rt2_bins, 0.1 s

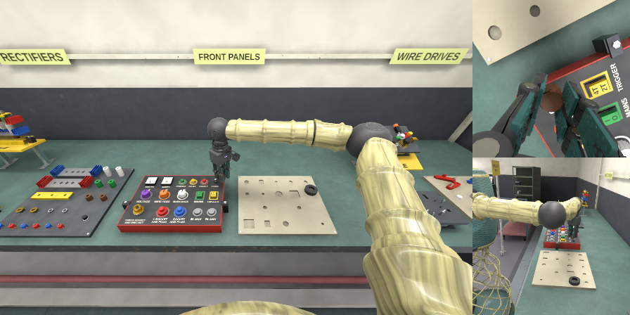R 726 -81 912, 0 0 -100, -58 81 0, 23. Base. Head -12 38. Camera 124 -18 1479, 77 -16 -61, -21 -98 0

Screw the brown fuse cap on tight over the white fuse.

0 133 135 126 129 128 138 255 128 128 128 128 128
